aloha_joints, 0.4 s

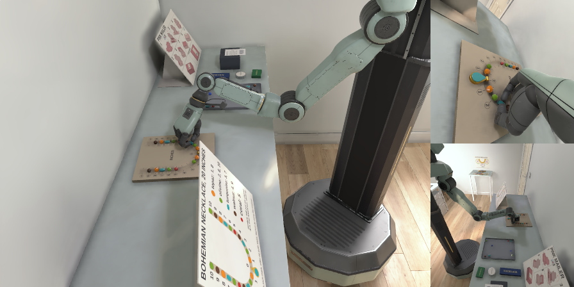R joints 49 32 83 28 -88 -58, 575 -422 14, 3 -13 -99, 98 19 0, 2, tips 22 40 129, 25 69 131, 8 53 80, -13 50 72. Torso joints 572. Base. Camera 1071 451 859, -44 -62 -65, -77 63 -8
[0.862, 0.550, 1.441, 0.491, -1.536, -1.005, 0.01, 0.022, 0.040, 0.129, 0.025, 0.069, 0.131, 0.008, 0.053, 0.080, -0.013, 0.050, 0.072, 0.572, 0.000, 0.000, 0.000]

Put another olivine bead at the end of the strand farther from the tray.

[0.862, 0.550, 1.440, 0.491, -1.536, -1.005, 0.11, 0.022, 0.034, 0.129, 0.024, 0.078, 0.131, 0.008, 0.053, 0.087, -0.013, 0.048, 0.077, 0.572, 0.000, 0.000, 0.000]
